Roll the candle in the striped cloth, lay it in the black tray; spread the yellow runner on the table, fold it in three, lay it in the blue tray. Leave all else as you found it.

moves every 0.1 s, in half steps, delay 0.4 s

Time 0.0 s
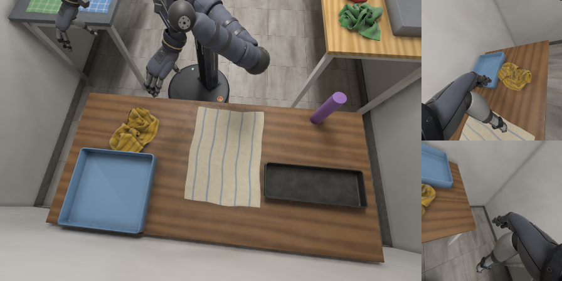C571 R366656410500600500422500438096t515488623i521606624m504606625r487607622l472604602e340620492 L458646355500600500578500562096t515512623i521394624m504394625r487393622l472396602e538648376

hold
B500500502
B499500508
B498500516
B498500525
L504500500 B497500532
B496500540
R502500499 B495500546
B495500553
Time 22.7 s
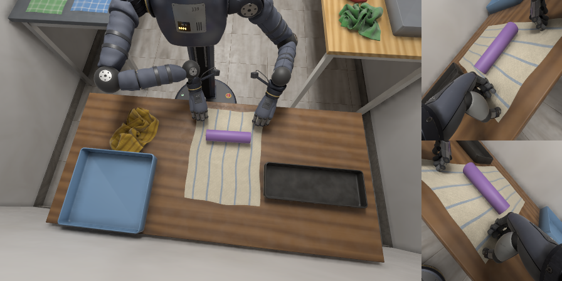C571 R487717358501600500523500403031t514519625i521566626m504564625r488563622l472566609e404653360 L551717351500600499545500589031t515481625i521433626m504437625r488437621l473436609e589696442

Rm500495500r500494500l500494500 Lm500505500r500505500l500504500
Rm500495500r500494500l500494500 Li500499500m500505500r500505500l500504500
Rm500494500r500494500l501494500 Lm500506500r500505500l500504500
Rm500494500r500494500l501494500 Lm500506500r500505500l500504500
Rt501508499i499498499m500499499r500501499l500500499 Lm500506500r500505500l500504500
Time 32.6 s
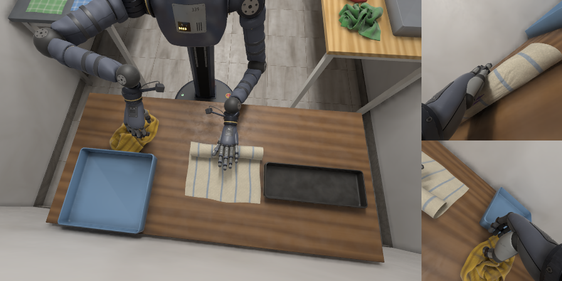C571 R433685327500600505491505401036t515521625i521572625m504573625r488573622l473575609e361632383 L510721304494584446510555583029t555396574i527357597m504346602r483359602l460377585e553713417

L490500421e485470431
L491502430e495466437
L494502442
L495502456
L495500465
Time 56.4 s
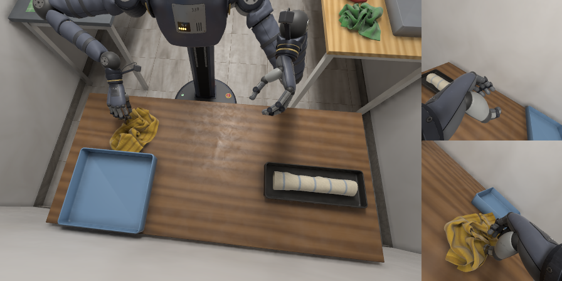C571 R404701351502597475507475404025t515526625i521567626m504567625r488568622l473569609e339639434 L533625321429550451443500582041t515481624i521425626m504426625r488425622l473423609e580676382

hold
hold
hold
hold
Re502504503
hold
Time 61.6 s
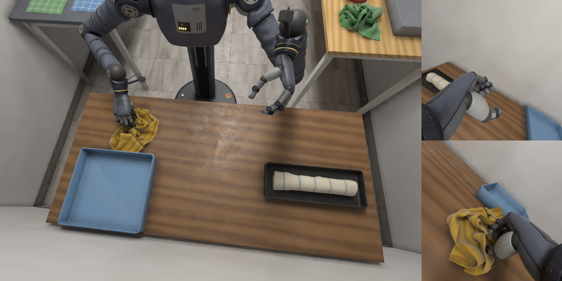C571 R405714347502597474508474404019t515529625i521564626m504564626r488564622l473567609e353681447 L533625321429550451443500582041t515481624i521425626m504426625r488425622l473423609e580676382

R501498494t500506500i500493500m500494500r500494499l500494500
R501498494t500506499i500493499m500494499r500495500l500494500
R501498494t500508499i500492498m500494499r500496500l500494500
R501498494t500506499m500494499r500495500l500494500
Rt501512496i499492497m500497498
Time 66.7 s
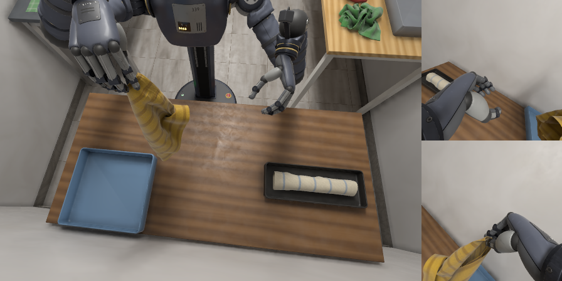C571 R463581306511590458523457413000t514540625i525550626m504551626r488547622l472549610e397604366 L533625321429550451443500582041t515481624i521425626m504426625r488425622l473423609e580676382

hold
hold
hold
hold
hold
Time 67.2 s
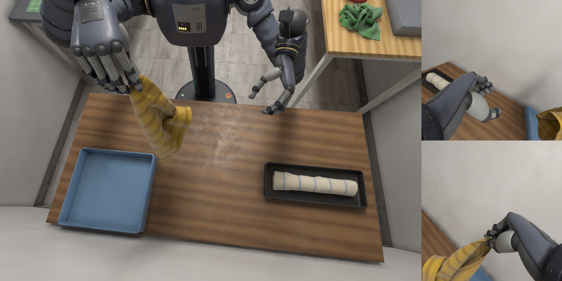C571 R463580305511590457523456413000t514540625i525550626m504551626r488547622l472549610e397603366 L533625321429550451443500582041t515481624i521425626m504426625r488425622l473423609e580676382

hold
hold
hold
hold
hold
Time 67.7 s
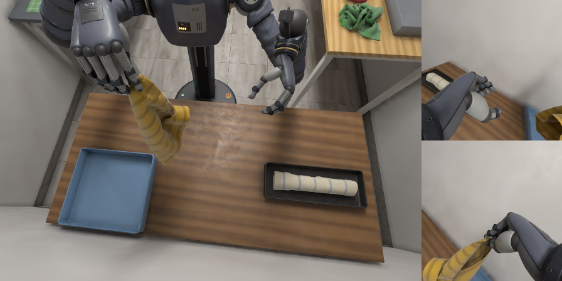C571 R463580305511590457523456413000t514540625i525550626m504551626r488547622l472549610e397603366 L533625321429550451443500582041t515481624i521425626m504426625r488425622l473423609e580676382

hold
hold
hold
hold
hold
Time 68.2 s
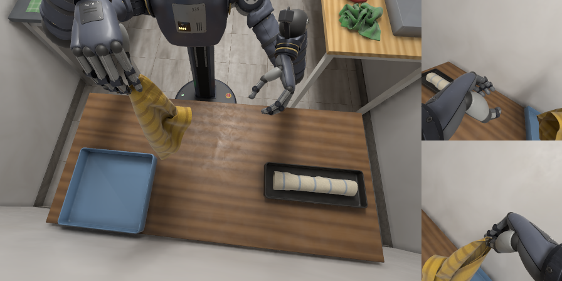C571 R463580305511590457523456413000t514540625i525550626m504551626r488547622l472549610e397603366 L533625321429550451443500582041t515481624i521425626m504426625r488425622l473423609e580676382

hold
hold
hold
hold
hold
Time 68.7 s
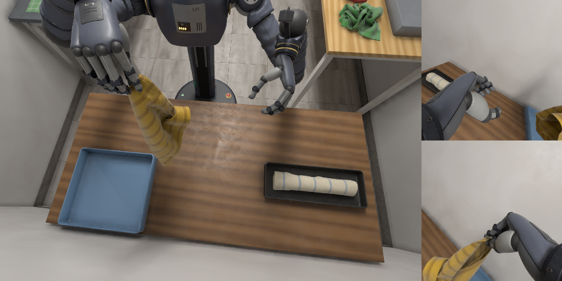C571 R463580305511590457523456413000t514540625i525550626m504551626r488547622l472549610e397603366 L533625321429550451443500582041t515481624i521425626m504426625r488425622l473423609e580676382

hold
hold
hold
hold
hold
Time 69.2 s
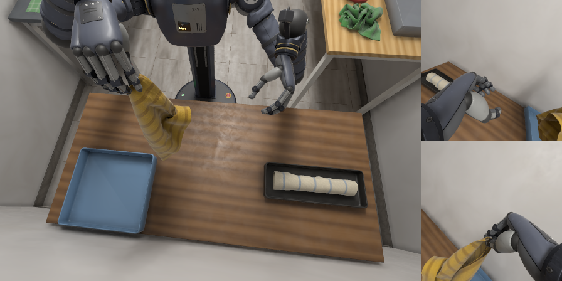C571 R463580305511590457523456413000t514540625i525550626m504551626r488547622l472549610e397603366 L533625321429550451443500582041t515481624i521425626m504426625r488425622l473423609e580676382

hold
hold
hold
hold
hold
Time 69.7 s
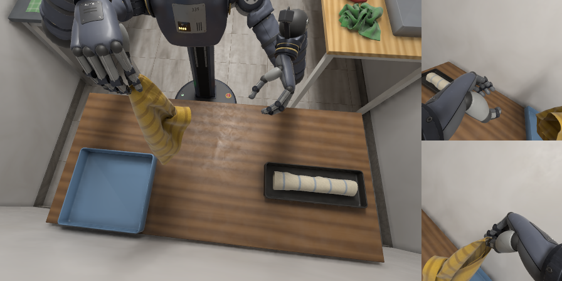C571 R463580305511590457523456413000t514540625i525550626m504551626r488547622l472549610e397603366 L533625321429550451443500582041t515481624i521425626m504426625r488425622l473423609e580676382

hold
hold
hold
hold
hold
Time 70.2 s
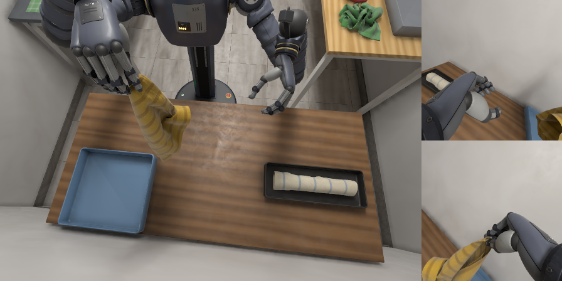C571 R463580305511590457523456413000t514540625i525550626m504551626r488547622l472549610e397603366 L533625321429550451443500582041t515481624i521425626m504426625r488425622l473423609e580676382

hold
hold
hold
hold
hold
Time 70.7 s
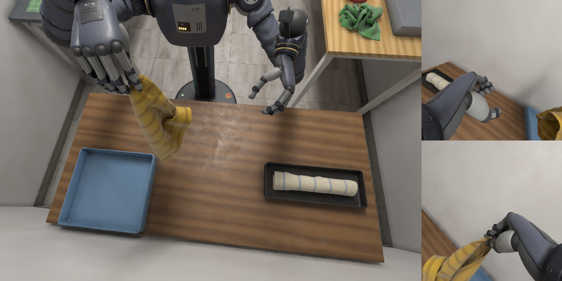C571 R463580305511590457523456413000t514540625i525550626m504551626r488547622l472549610e397603366 L533625321429550451443500582041t515481624i521425626m504426625r488425622l473423609e580676382

hold
R506502510502498499500 L503504501499502498500
R514508522506496501500 L506510501500504496500
R526514540509492504500 L510520501501510490500
R537518557512490504500e514502496 L514528500502514485500
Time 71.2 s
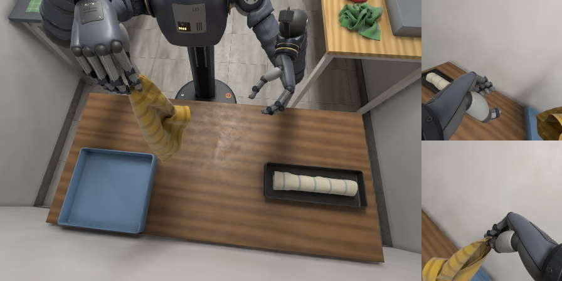C571 R463580305511590457523456413000t514540625i525550626m504551626r488547622l472549610e397603366 L533625321429550451443500582041t515481624i521425626m504426625r488425622l473423609e580676382

R546524568515488505500 L520534502503516482500
R549528573516488506500 L522538500502518480500
R546534573516488506500 L519540500500518478500
R543540567516488506500e508490502 L517540501500518478500
R540548562516488506500e502492503 L515540502502518480500
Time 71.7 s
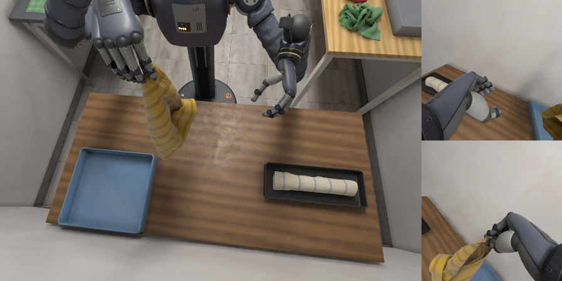C571 R471585317511594467530465412000t514540625i525550626m504551626r488547622l472549610e400603366 L536632321430558458452505587041t515481624i521425626m504426625r488425622l473423609e584678387

R535554558515488505500e496492505 L514540500502516480500
R534560554513490506500 L514542500502516480500
R534560550513490506500 L513542501502518480500
R531564537510490505500 L511542502502518480500
R522564519507492503500 L508540505502518480500
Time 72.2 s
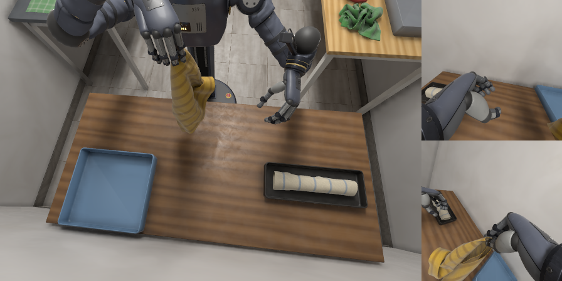C571 R483597336509598481542479412000t514540625i525550626m504551626r488547622l472549610e402602366 L541643322437572470469512594041t515481624i521425626m504426625r488425622l473423609e588681395

R510566494 L504542507503516479500
R498566468499498498500 L496540509503516479500
R490560443495500496500 L490540511502518480500
R485554424492502495500 L485538510502518480500
R479546411488504493500 L479536508502516480500
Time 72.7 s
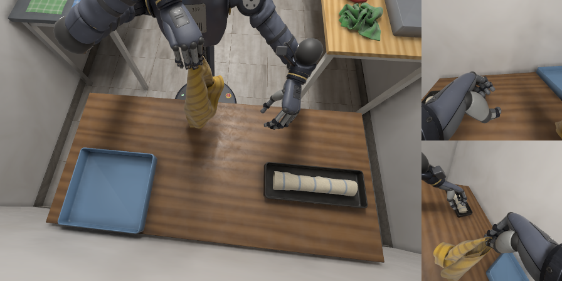C571 R489614343506599489549487414000t514540625i525550626m504551626r488547622l472549610e403608363 L544655323448583481487514598041t515481624i521425626m504426625r488425622l473423609e592681401

R476540404486504492500 L475536509502516480500
R474536400486504492500 L472534508502516480500
R474538400486506492500 L470534509501516483500
R475542402486506492500 L466534510501516483500
R475548405486506492500 L462534508501516483500
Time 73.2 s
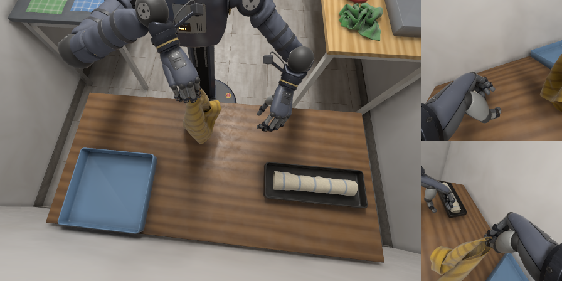C571 R485629322510598481546478414000t514540625i525550626m504551626r488547622l472549610e396621362 L541666326462592490506513599041t515481624i521425626m504426625r488425622l473423609e593681403

R474554407486508492500 L455534507501516483500
R475558409487508494500 L450534508502514485500
R476560411487508494500 L449534509502514485500
R477562412487510494500 L448534507502514485500
R481564417490510495500e518550498 L449532506502512485500
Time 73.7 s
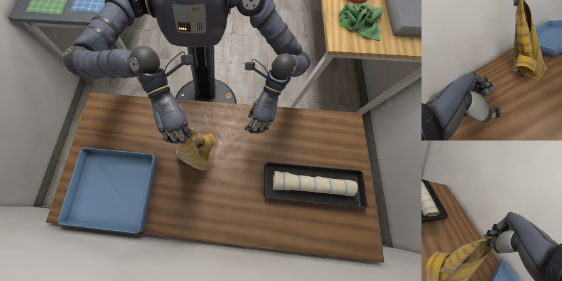C571 R479641295515594468540465415000t514540625i525550626m504551626r488547622l472549610e392633362 L531676328477597495523510597041t515481624i521425626m504426625r488425622l473423609e591682400

R480568425491508496500e521544496 L450530508501510487500t500499500i500502499r500501500l500501500
R480572432493508497500e521540499 L450526508501510490500m500501500
R483576440496510498500 L450522508499508491500i500501500r500501500
R484578446499510498500 L452520510500506493500
R484580449500508500500 L452520510501506494500
